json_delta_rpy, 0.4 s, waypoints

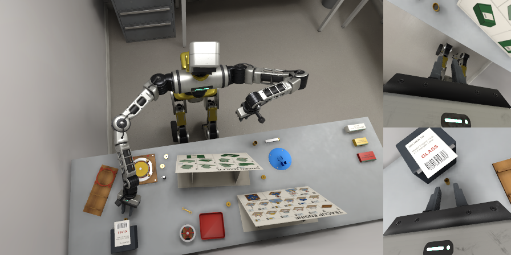R 662 -487 51, 63 -32 -71, -45 -89 0, 30. L 290 200 223, -1 0 -100, 26 -97 0, 22. Base. Camera 723 -169 1329, -36 7 -93, 16 99 2

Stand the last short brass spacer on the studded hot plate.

{"right": {"position": {"x": 25.3, "y": -13.3, "z": -28.7}, "rotation": {"roll": 0.5, "pitch": 0.2, "yaw": -0.1}}, "left": {"rotation": {"roll": 0.0, "pitch": 0.1, "yaw": 0.0}}}
